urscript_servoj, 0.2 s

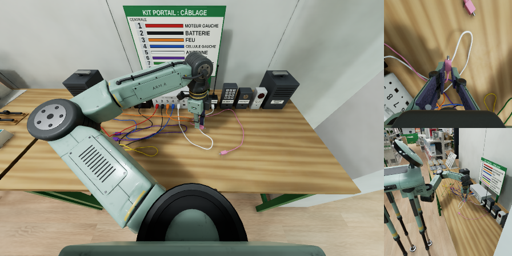R joints -60 101 75 122 -110 -95 49, 611 -27 82, -2 -4 -100, -92 39 0, 14. Torso joints 580. Base. Head 0 50. Camera 233 0 504, 64 0 -77, 0 -100 0
servoj([-1.0526, 1.7697, 1.3135, 2.1288, -1.9115, -1.6536, 0.8537])
rq_move(226)
set_torso([0.580])
set_base([0.000, 0.000, 0.0000])
set_head([0.0009, 0.8785])

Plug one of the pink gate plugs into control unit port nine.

servoj([-1.0412, 1.8192, 1.3215, 2.0829, -1.9381, -1.6276, 0.6323])
rq_move(255)
